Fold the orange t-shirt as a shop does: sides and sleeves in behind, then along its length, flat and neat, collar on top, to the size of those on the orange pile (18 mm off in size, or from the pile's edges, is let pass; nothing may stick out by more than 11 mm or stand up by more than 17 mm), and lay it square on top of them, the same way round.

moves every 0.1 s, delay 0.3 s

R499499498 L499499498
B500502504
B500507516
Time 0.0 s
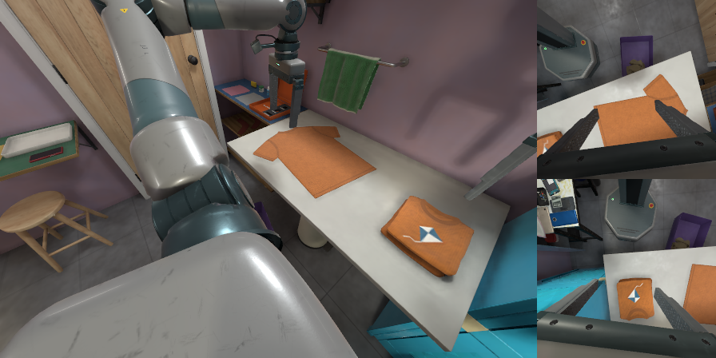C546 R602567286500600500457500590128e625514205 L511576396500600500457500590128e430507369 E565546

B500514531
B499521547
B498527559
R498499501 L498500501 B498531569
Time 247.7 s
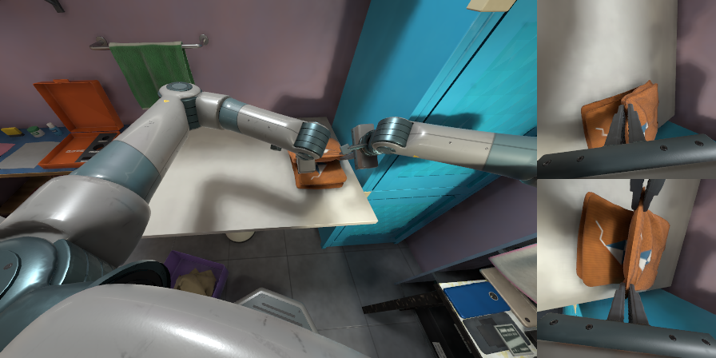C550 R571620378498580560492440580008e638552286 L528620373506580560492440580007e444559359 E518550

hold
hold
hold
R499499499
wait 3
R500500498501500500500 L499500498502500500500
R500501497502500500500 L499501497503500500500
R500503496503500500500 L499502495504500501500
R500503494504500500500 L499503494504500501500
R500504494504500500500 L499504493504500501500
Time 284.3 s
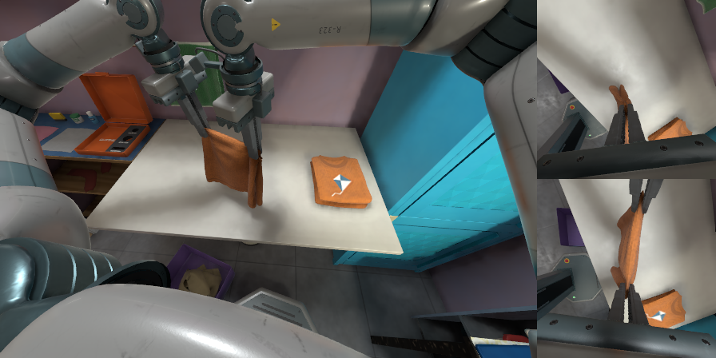C550 R492579334505599509551490585008e572509313 L456579357516599505552487584007e370541328 E518550

R519499482499507500500 L524498489500506500500 B513499525
R518499481499506500500 L523499489500507500500 B513499524
R517499481500506500500 L523499489500507500500e516495512 B513499523
R516499482500506500500 L522499490500506500500 B512500521
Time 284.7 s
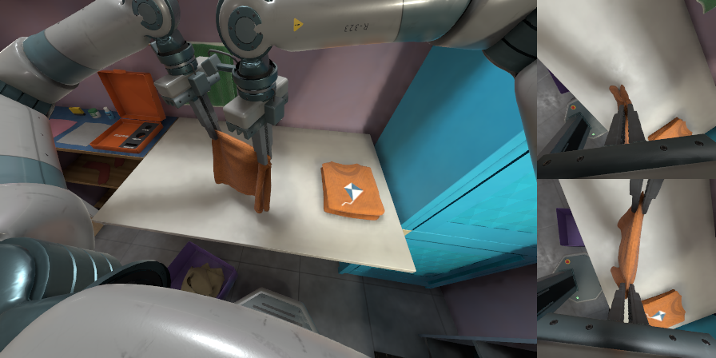C550 R498578329506599509558489581008e578506310 L463579354516599504558487581007e375540333 E518550

R514499484500506500500 L519499490500505500500 B511499520
R513499484500505500500 L518499490500505500500 B510499518
R512499486500504500500 L516499490500505500500 B508499516
R512499487500504500500 L515499491500504500500 B507500514
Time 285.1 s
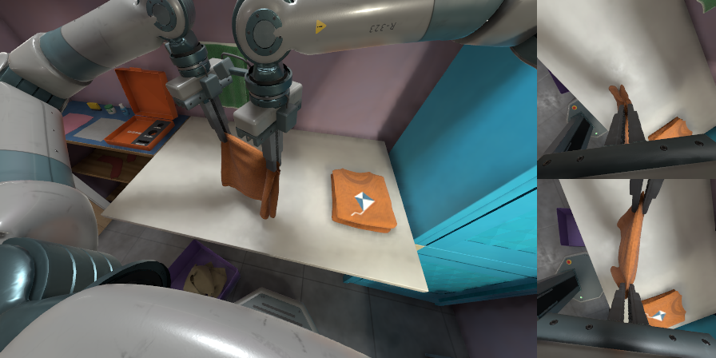C550 R503578324506599508563490577008e583504308 L470579351516599503563487576007e380539337 E518550

R510499489 L513499492500503500500 B507500512
R507499490500503500500 L510499493500503500500 B506500510
R506499492 L508499495 B504500508
R505499493499502500500 L506499495 B503500505
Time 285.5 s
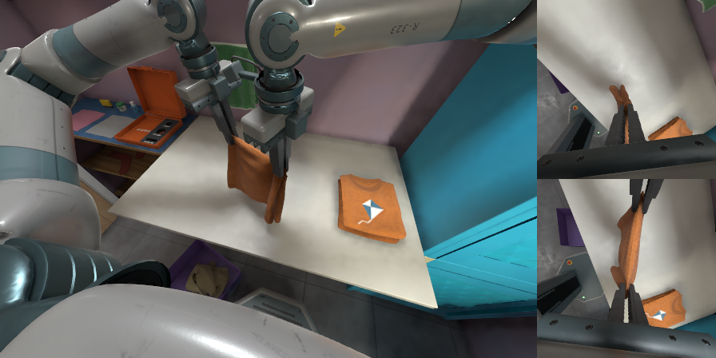C550 R507578320507599508567490574008e586503307 L475579348516599502567487573007e384538340 E518550

L504498495 B502500503
hold
R501499499500501500500
hold
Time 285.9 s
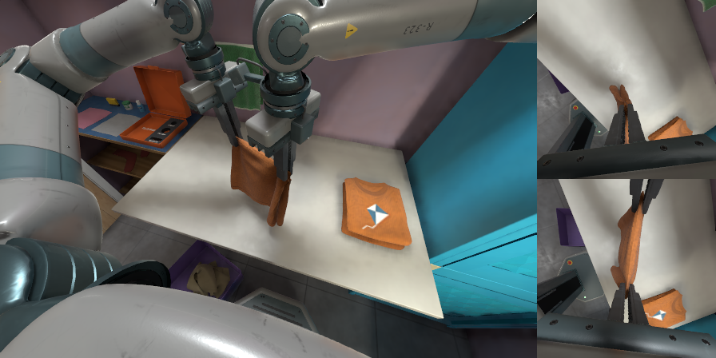C551 R509578317507599508568489572008e588503306 L478579347517599501569487571007e387538342 E518550

hold
hold
hold
hold
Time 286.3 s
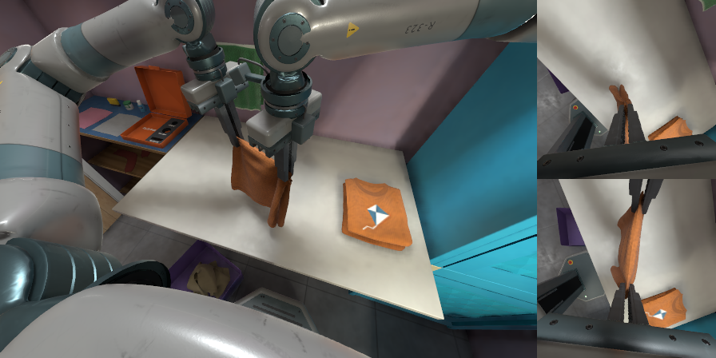C550 R509578317507599507569490572008e588503306 L479579346517599501569487571007e387538342 E518550

hold
R500499498
R497500498 L498498498
R493500497 L494498497500501501500
R489500496500501501500 L490498496499501502500
R486499495499501501500 L487498496
R484499495499502501500 L485498495499501502500
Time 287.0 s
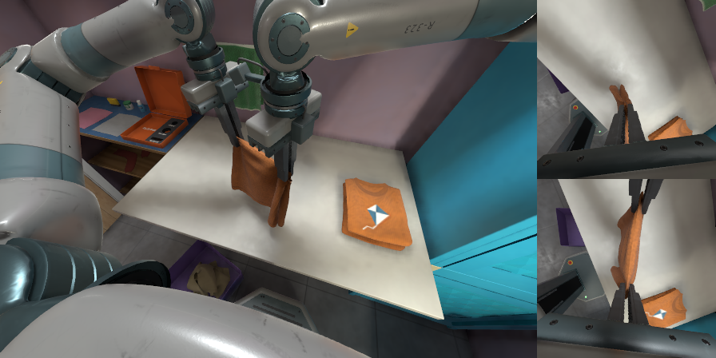C550 R509578317507599507569490571008e588502306 L479579346517599501569487571007e387538342 E518550

R482499495 L483499496499501502500
R480499494499502502500 L481499495498502502500
R478499494 L479499495498502502500
R476500493498501503500 L478500494498502502500
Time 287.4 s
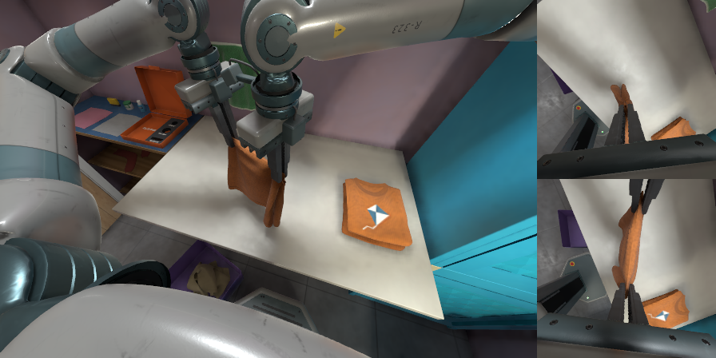C550 R505579316507600507570490571008e584502307 L475579346515599500570489571007e385538341 E518550

R475500493498501503500 L477500494498501503500
R474501492498501503500 L476501493497501503500
R474501492498501503500 L475501493497501503500
R474502491497501503500 L474502492497501503500
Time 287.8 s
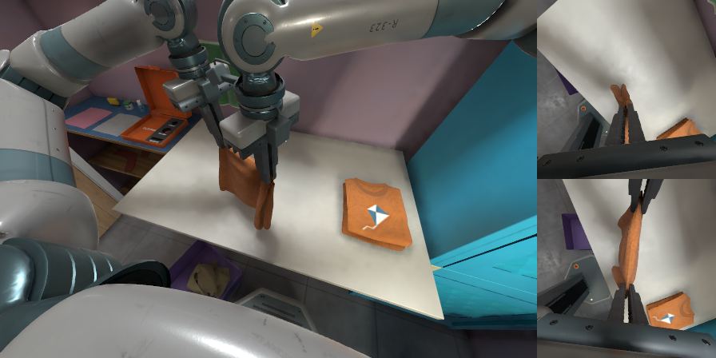C550 R498579315506600505571492570008e579502308 L469579345513599498571492570007e380539337 E518550

R473503491497501503500 L474503492497501504500
R473504491496501504500 L474504492496501505500
R474505491497501504500 L475504492496501505500
R475506491496501505500 L476505492496501505500
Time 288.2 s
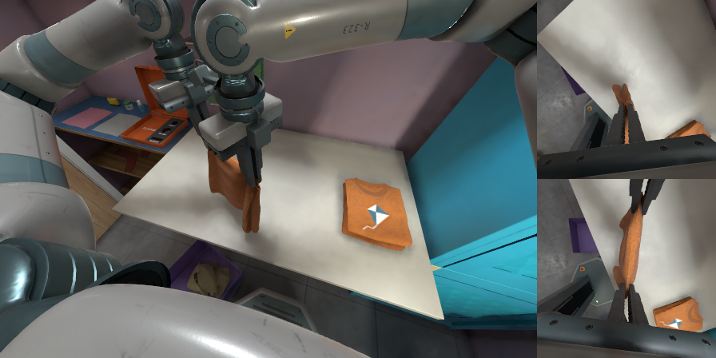C550 R490579313503600503572496569008e573503310 L461579343511599495572496569007e375540333 E518550

R477507491496501505500 L476506492496501505500
R477507491496500505500 L477507491496500505500
R478507491496500505500 L478507491496500505500
R480507492496500505500 L480507491496500504500
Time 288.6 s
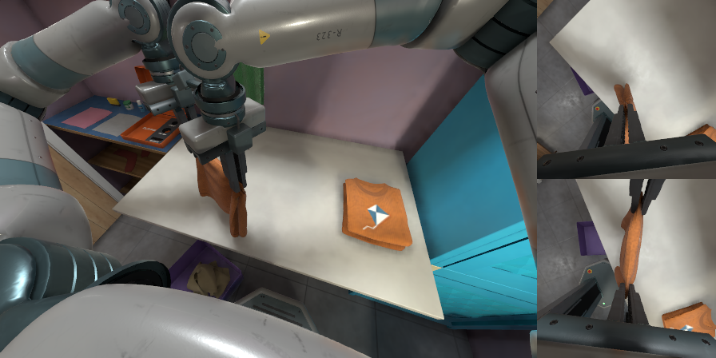C550 R482581310499600499573502569008e567506312 L453581341506599491573502569007e371541330 E518550

R482507492496500504500 L482507492496500504500
R484507493497500504500 L484506493496500504500
R486506493497500504500 L486505493497500504500
R488505494 L488504494497500503500
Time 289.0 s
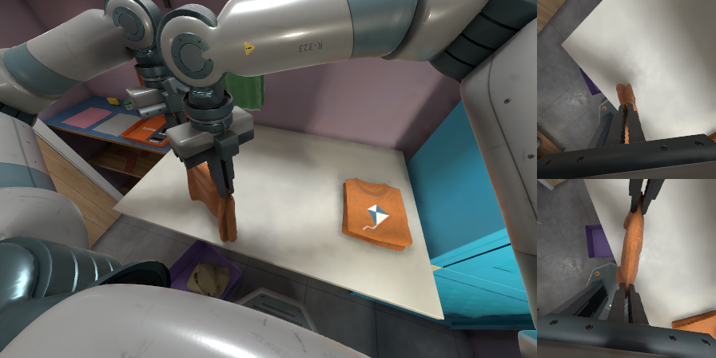C550 R474583308494600494573508568008e563510314 L446583338501599487573508568007e368543327 E518550

R490504495497500503500 L490504495498500503500
R493502496 L493502496
hold
hold
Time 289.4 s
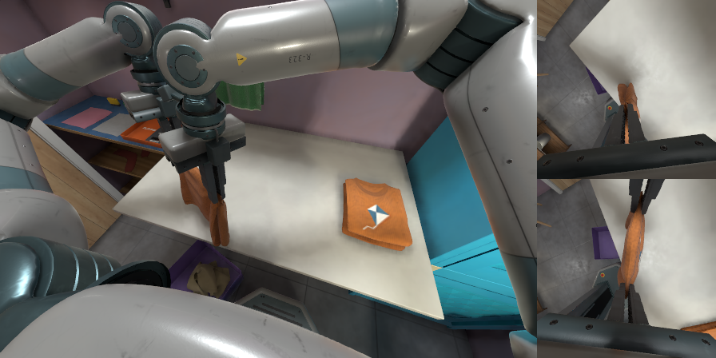C550 R470586306490599491572513568008e561513315 L441586337497599483572513568007e365544324 E518550

hold
hold
hold
hold
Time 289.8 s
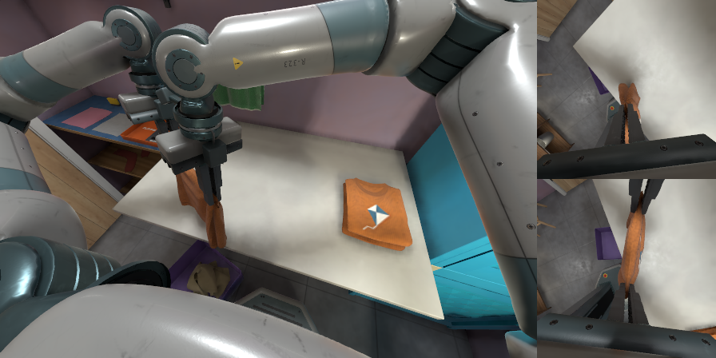C550 R468587306489599489572516568008e560514316 L439587336496598482572515568007e365545324 E518550

hold
R501503499 L501503500e499499499
R502506500 L502507500499500501500
R503510501500500501500 L503511502
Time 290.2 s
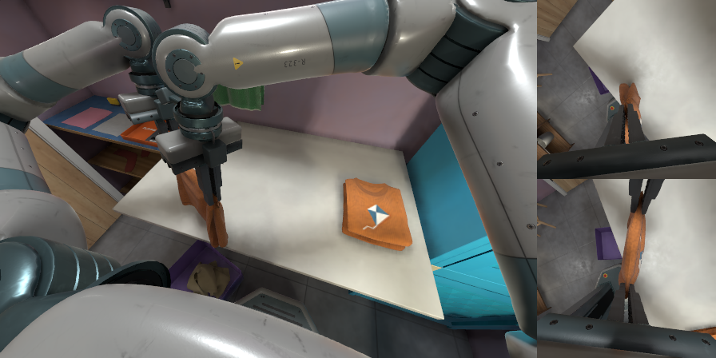C550 R468587306489599489572516568008e560514316 L439586336496598482572515568007e365545324 E518550

R505512503 L504512503
R506514504 L506513505
R508515506 L507514506
R509515507 L510515507
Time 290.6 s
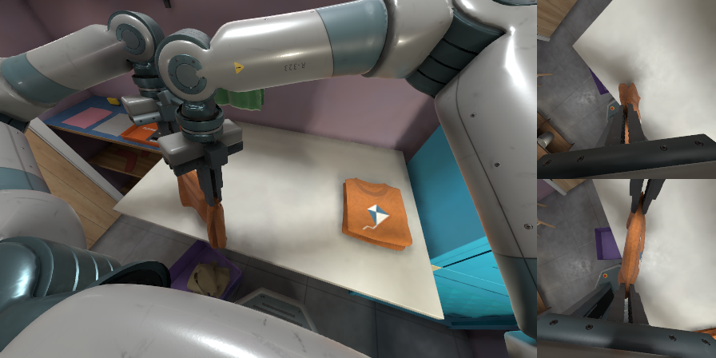C550 R468588306489599489572516568008e560515317 L439588336496598481572516568007e365544324 E518550

R512515509 L512515509
R514515511 L514514511
R516514513 L516514513501500500500
R517515515501500499500 L517515515501500499500
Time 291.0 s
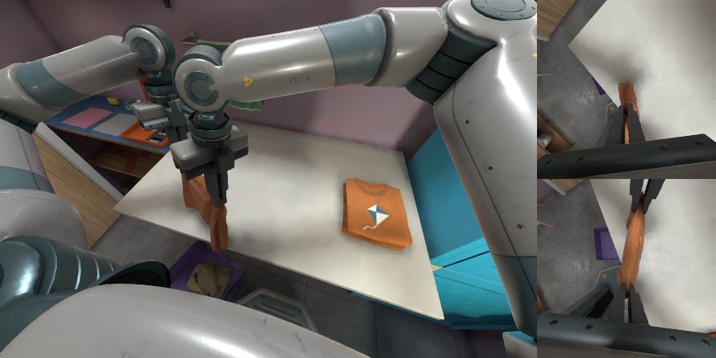C550 R470593308488599489572516568008e563519317 L441593338495598481572517568007e366546325 E518550

R518516515 L518516515
R519517515 L518517515501500499500
R519518515501500499500 L518518515
R519519516 L519519516502500499500
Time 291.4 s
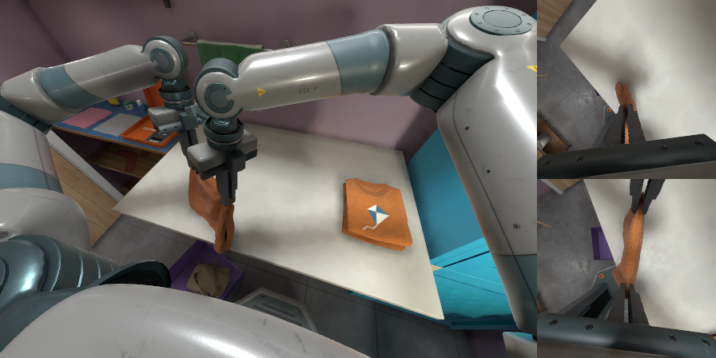C550 R474598312488599489572516568008e567522318 L445598343495598481572516568007e370548329 E518550

R519520516 L518520516
R518521516501501499500 L518520516
R518522516 L518521515
R518522515 L518522515501500499500e516507512
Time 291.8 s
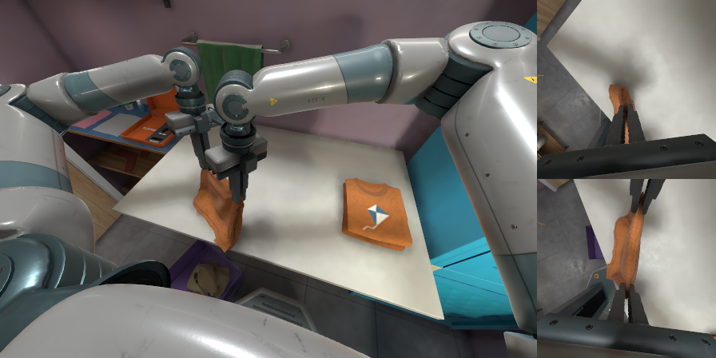C550 R480604317489599490572515568008e571526319 L451604348496598482572515568007e374551333 E518550

R518522515501500500500e513512500 L518523515
R518522515e513512500 L518523515
R518522515501500499500e510514501 L518522515501500499500
R518523514501500499500e510516501 L517522514
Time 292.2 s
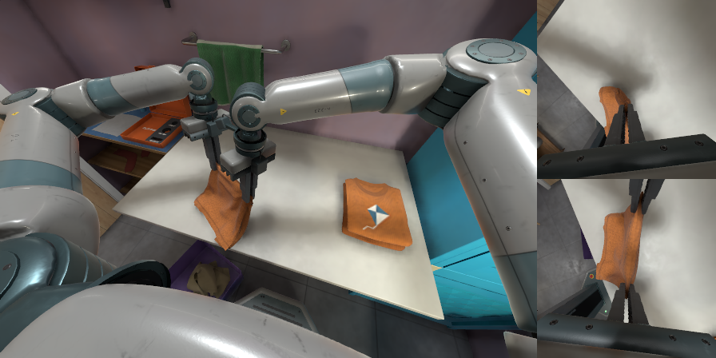C550 R485611323490599491572514568008e575530319 L456611353497598483572514568007e379554337 E518550

R517523514 L516523514
R516523513501500499500 L515523513502500499500
R514522512 L515522513
R514522511501500499500 L514521512
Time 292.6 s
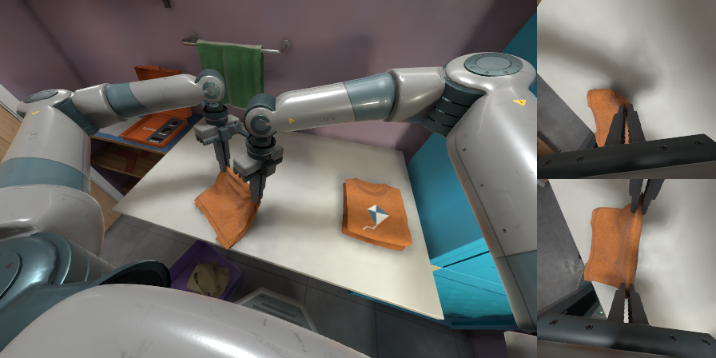C550 R490617327491599491572513568008e579534319 L461617357498599483572513568007e383556340 E518550

R513521511 L513520511
R513519511 L513519510
R512518510501500500500 L512518510501500499500
R511517509 L511517509
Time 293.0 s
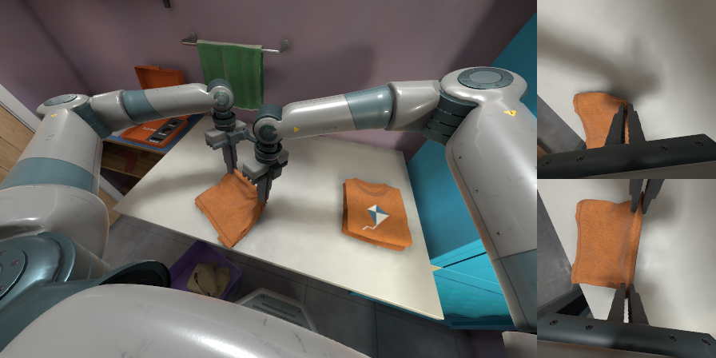C550 R495626332492599492572512568008e581539319 L466626363499599484572512568007e388560343 E518550

R510516508 L510515508
R509514507 L509513507
R509512506 L509512507
R508511506 L508511506
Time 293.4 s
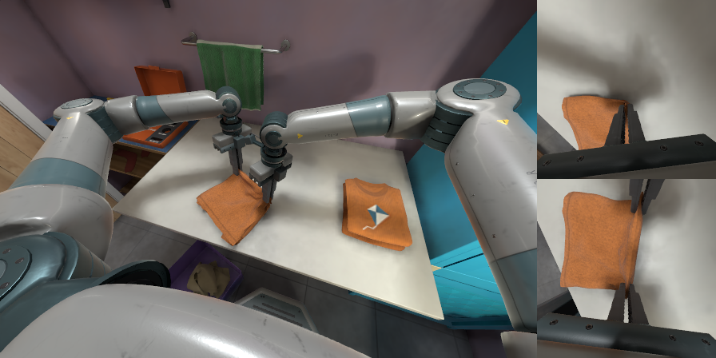C551 R499632335492599493572511568008e584543319 L470632366499599485572511568007e391563345 E518550

R507509505 L507509505
R505506503 L505506503
hold
hold
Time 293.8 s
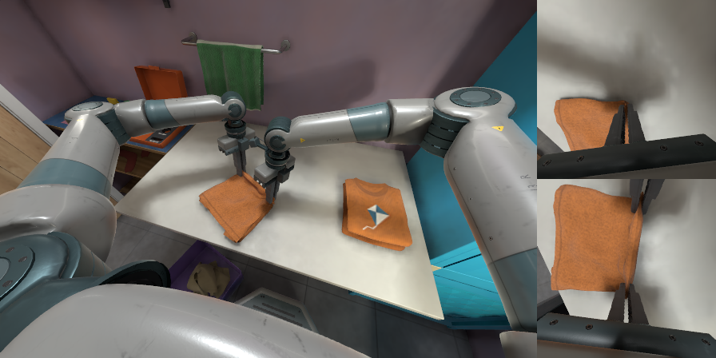C551 R502636338492599493572511568008e585546319 L473636368500599485572511568007e394565346 E518550

hold
hold
hold
hold
R501500500 L501499500
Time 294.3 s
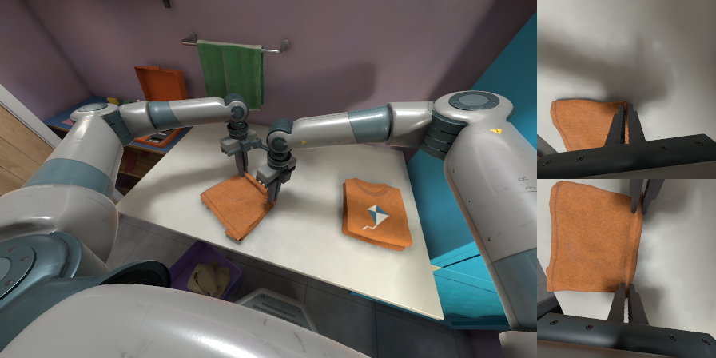C550 R503638339492599493572511568008e586547319 L474638370500599485572510569007e396566347 E518550

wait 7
R502498500500500499508 L502498500500500500509
R503498502500500499520 L504497502500501501521
R505497504 L506496504
R506497505500500500512 L507496505500501500512
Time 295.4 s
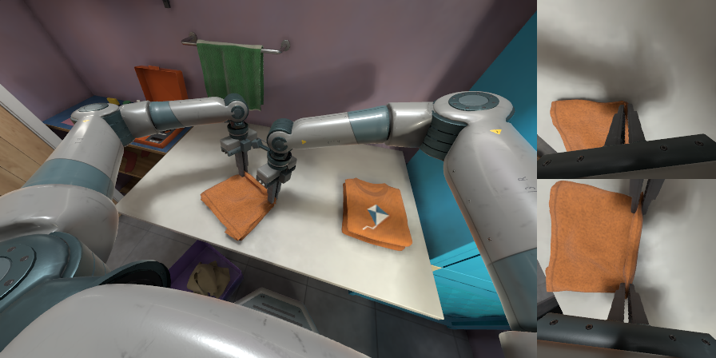C550 R503638339492599493572511568008e586547319 L474638370500599485572510569007e396566347 E518550

R508496505 L507496505500500500500
R507495505 L507496505
R506492504501500500500 L506492504
R505488503 L505488503501500500500
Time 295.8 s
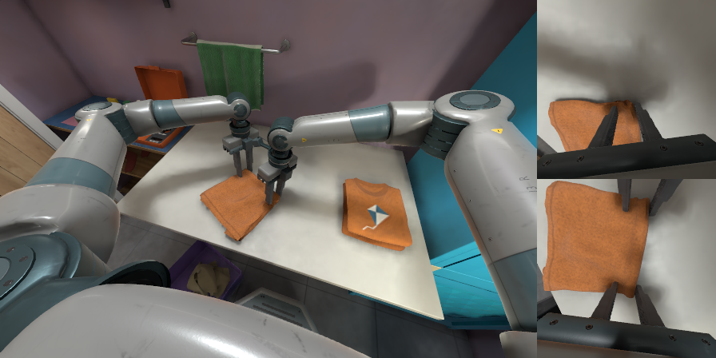C551 R504638341493599493572510568040e586547319 L475638371499599485573511568040e398566348 E518550

R505484502501500499500 L504484502
R504481501 L504481502501500499500
R503479501501500499500 L503479501501500499500
R501478500501500499500 L501477500501500499500
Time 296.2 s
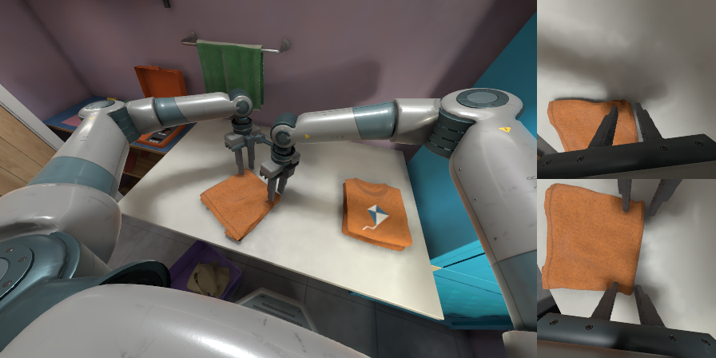C551 R506635342493600493572510568040e587546318 L477635373499599485572511568040e400565348 E518550

R498477497501500499500 L498476496501500499500
R494476493 L495476493501500499500
R490476489501500499500 L491476488
R486478485 L486477485501500499500
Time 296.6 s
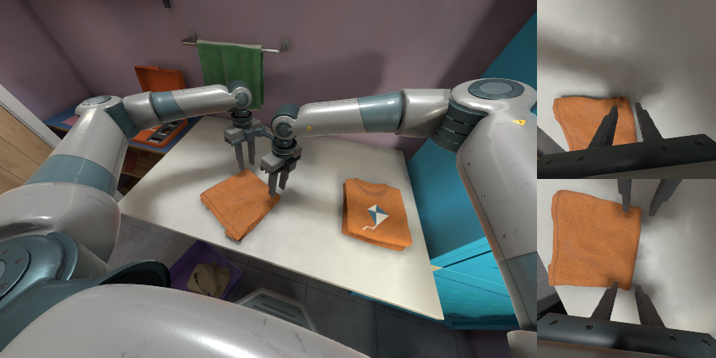C551 R506629343494600494572508569040e588542318 L478629373500599486573509568040e400563349 E518550

R483480482501500499500 L482479482
R480482478501500499503 L479482480501500500503
R479486476e483487502 L476486479501500501500
R479490474501500500500e484490502 L474489479502500501500
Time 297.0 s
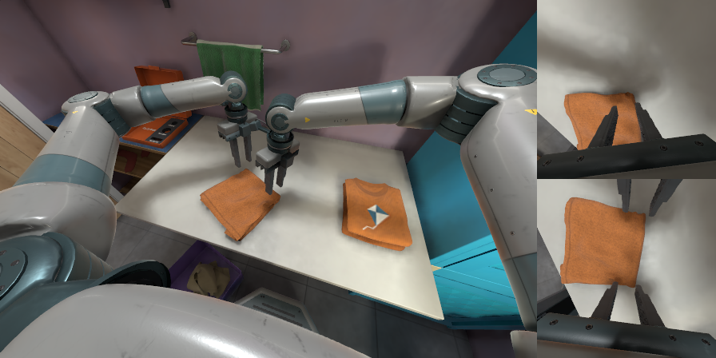C551 R503622340495600495572507569040e586537318 L475622370502599487573508568040e396560347 E518550

R479494473501500501500e485492502 L473493480502500502500
R479498472 L472497480502500502500
R479501472501500502500 L472501481502500502500
R479504472 L471504481502500503500
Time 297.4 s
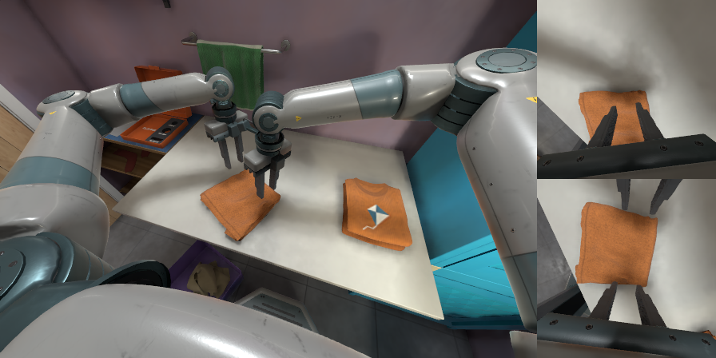C551 R497618333496600496573506569043e581532318 L467618364501599489573507568043e388558343 E518550

R479507473501500502500 L472506481
R480508474 L473507481501501503500
R480509475 L475509480501501502500
R481509477 L476509480
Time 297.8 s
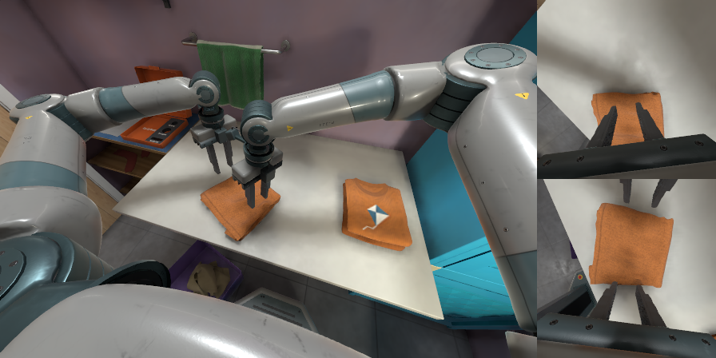C550 R490619325494600497572506569043e577531319 L458618359499600492572506569043e380557338 E518550

R481510478500500501500 L478509481500500501500e482498483
R482510480 L480509482500500501500
R483510482 L483509482
R484509484500500501500 L484508483
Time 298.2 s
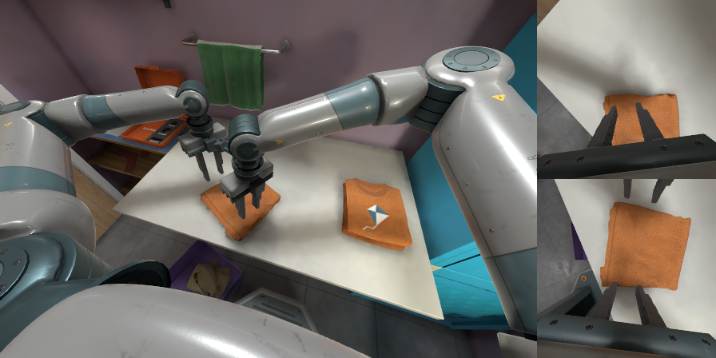C550 R484622317493600498572506569043e571532320 L450621353497600493573507568043e373558332 E518550

R485508484 L486508483499500501500
R486507485499500501500 L487507485
R487507487 L489507486
R489506489 L490506488
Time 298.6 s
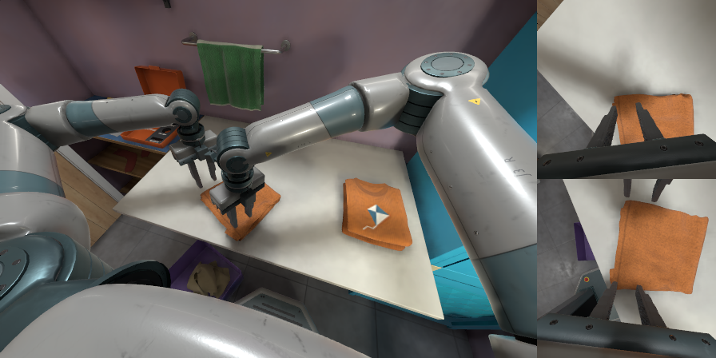C550 R478625312492600498572507569043e565534321 L444624348496600493573508568043e367557327 E518550

R493504492 L493503491
hold
R499500497
hold
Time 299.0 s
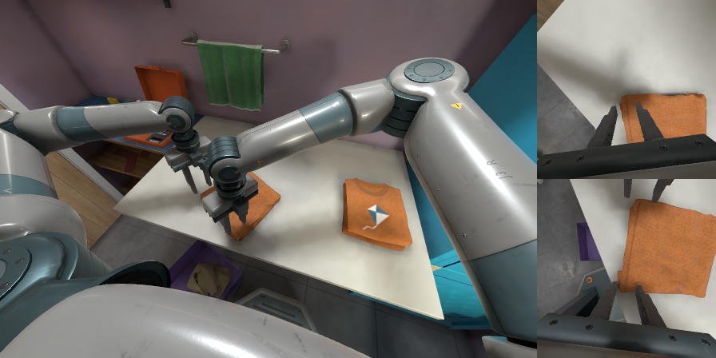C550 R474627308492600497572508569043e561536322 L441627344496600492573509568043e364558323 E518550

hold
R500502499 L500502499
R500505498500500501503 L500505499499500500500
R500509498 L500510498
R500512497499500501500 L500513498499499501503
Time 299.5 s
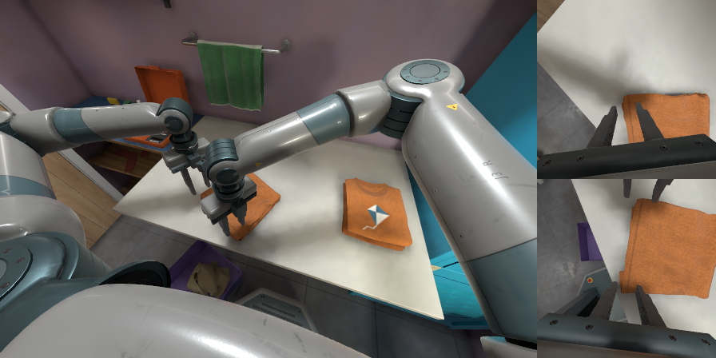C550 R473628308492600497572508569043e560537322 L440627343496600492573509568043e363558322 E518550

R500514497499500501500 L500515498499499501500
R499516497499500501500 L500516498499499501500
R499516497499500502500 L500516498499500501500
R499515497499500502503e501511501 L500515498499500501500
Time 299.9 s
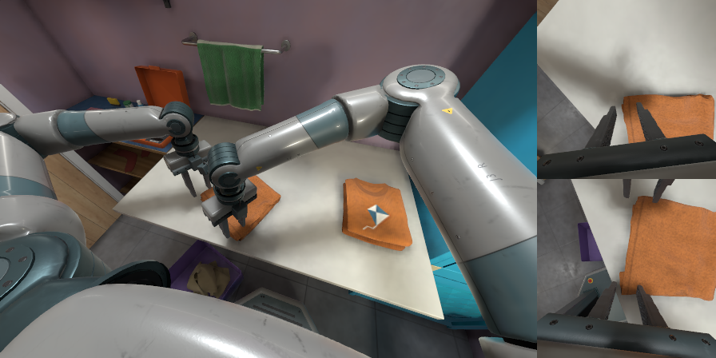C550 R473631307491600496572509569046e560539322 L440630343495599491572510568046e363559322 E518550

R500513497 L500513497499500501500
R500510498499500501500 L500510498
R500506498 L500507498
hold
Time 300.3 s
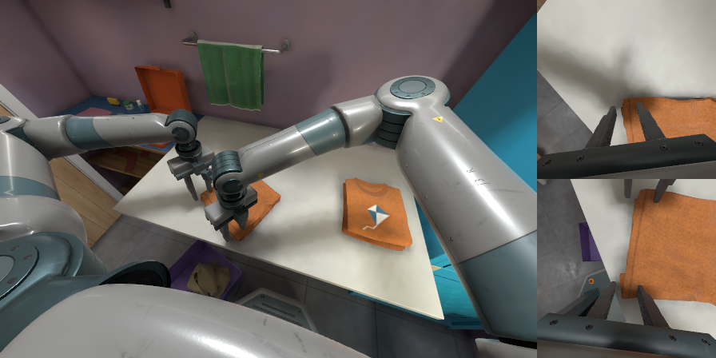C550 R473636307489599495572511568049e560543322 L440636343494599489572512568046e364561322 E518550

L501501499
hold
hold
hold
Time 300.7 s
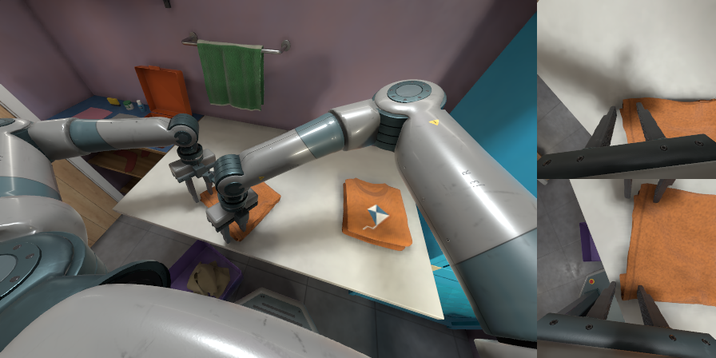C550 R473638306489599494572512568049e560544322 L439638343494599489572512568046e364562323 E518550

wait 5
R500500499 L500500499
R500501498
L500501499
L500502498
hold
R501500500500500500494 L501502499500500500495
R502500500 L502501500
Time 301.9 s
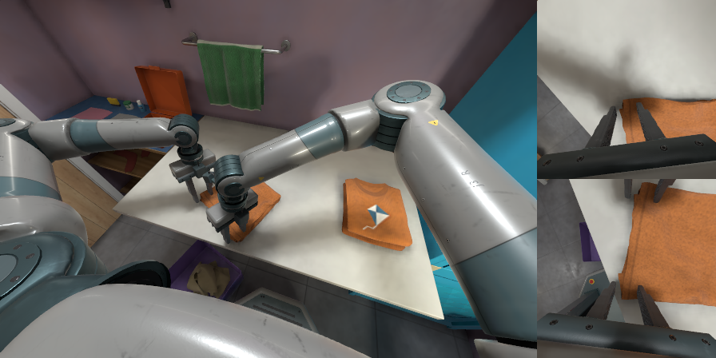C550 R473638306489599494572512568049e560545322 L439639343494599489572512568046e364562323 E518550

R503501501500500500495 L503500501500500501493
R504501502 L503500502
R504501502500500500494 L503500502500500501496
R504500502 L504501502500500500500
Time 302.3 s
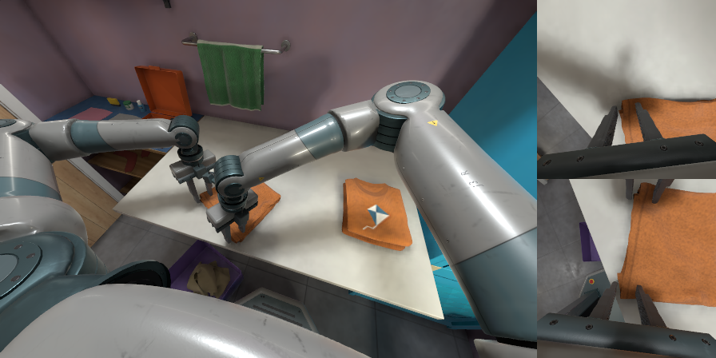C550 R473638307489599494572512568043e560545323 L439639343494599489572512568041e364562323 E518550

R503500502500501500493 L504501501500500500494
R503501502 L504501502
R504501502500500500496 L503501502500500500495
R504501502 L503501502
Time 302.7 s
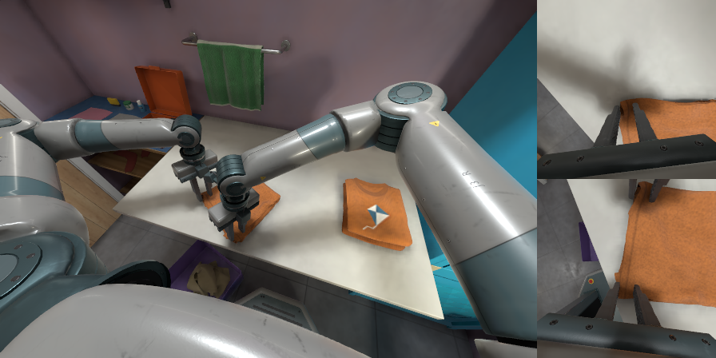C550 R474639307489599494572512568031e561545322 L440640343493599489572513568030e365563324 E518550

R504501502500500500494 L503501502500500500495
R504501502 L504501502
R503501502501500500495 L504501502500500500496
R504501502 L504501502
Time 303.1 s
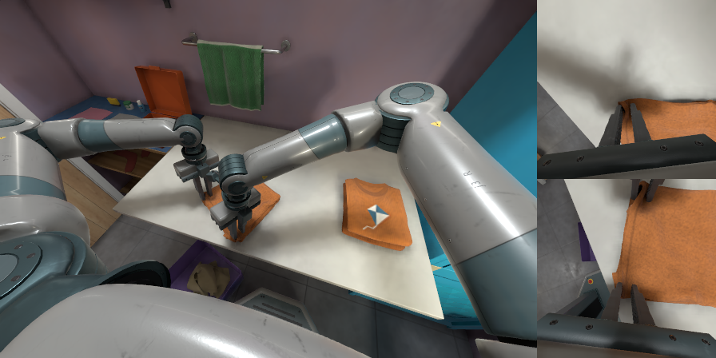C550 R475639308489599494572512568020e562545323 L441640344494599489572513568019e366563325 E518550

R503501502500500500497 L503502502500500500496
R504501502 L503502502
L503501501
hold
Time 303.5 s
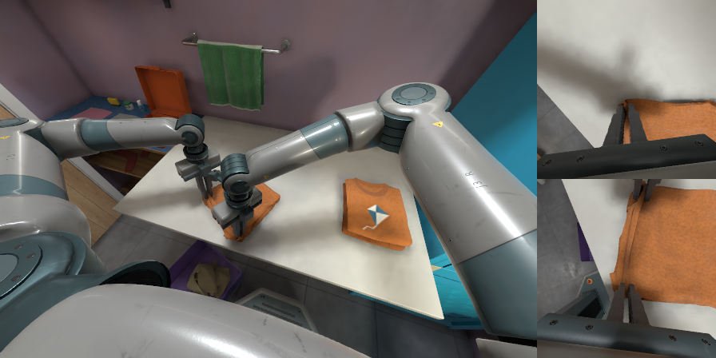C550 R475640309489599494572512568009e563545323 L442640345494599488572512568010e367563326 E518550

hold
R501501500
hold
hold
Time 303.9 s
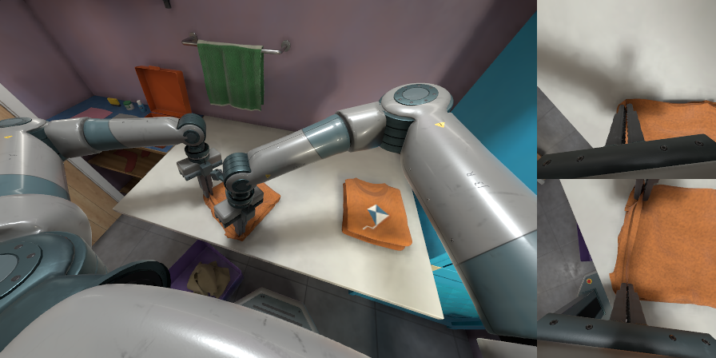C550 R476640310489599494572512568003e564546323 L443640346494599488572513568005e368564327 E518550

R501500499
hold
hold
R501501499
hold
L501500499
hold
L501501499
hold
L501501499
hold
L501500499
hold
L501501499
hold
hold
L501500499
hold
hold
L501501499
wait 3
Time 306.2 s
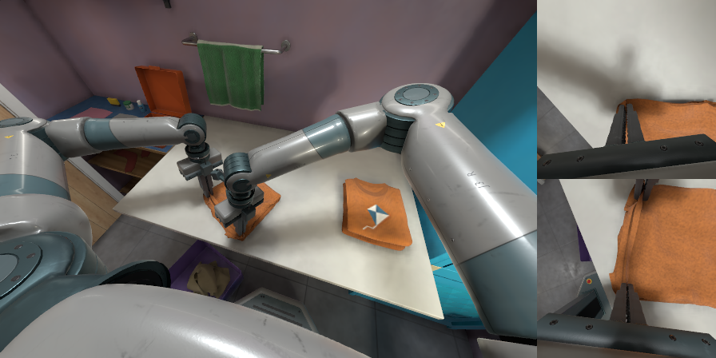C550 R477640310489599494572512568003e564546323 L443640346494599488572513568005e368564327 E518550

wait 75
R501497499501500500500 L500497499
R501493499 L501493499501500501500
R501488500 L501487500
R501484500 L502483500
R502480500 L502480500
R503479501500499501500 L503478501
R505477503 L505477503
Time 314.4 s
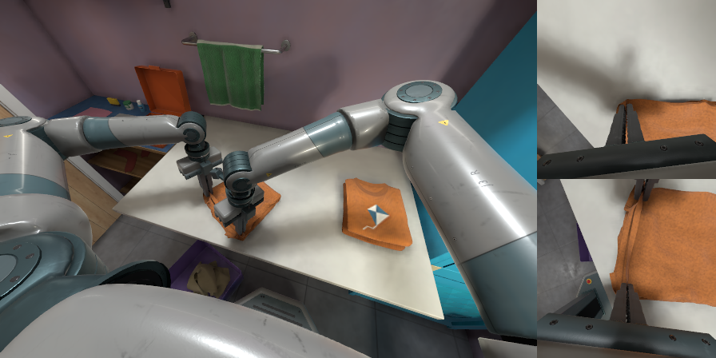C550 R477638310489599495572512568003e564544322 L443638346493599489572513568005e368563327 E518550

R507478505 L507477504
R508478506500500500500 L508478506
R509479506 L509479507
R509481507 L509481508
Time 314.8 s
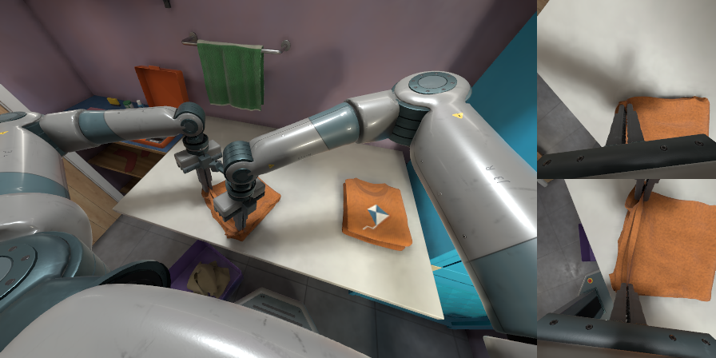C550 R478631311488599494572512568003e566541322 L444631347493599489572512568005e368561327 E518550

R509483507 L509483507
R508486506 L508486506
R507489505 L507488505
R505493503 L505492503
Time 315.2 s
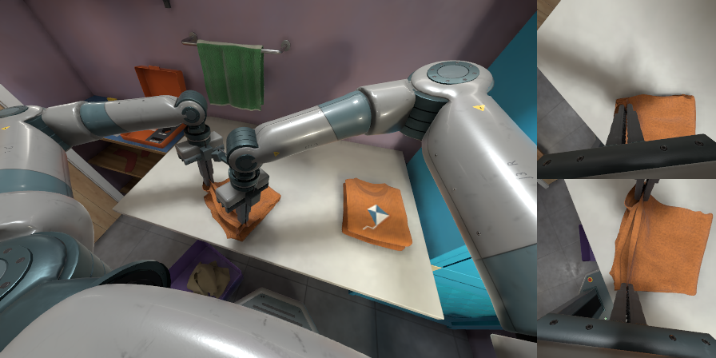C550 R480625313488599495572512568003e570537321 L447625349493599489572513568005e371559330 E518550

hold
hold
hold
R501499499
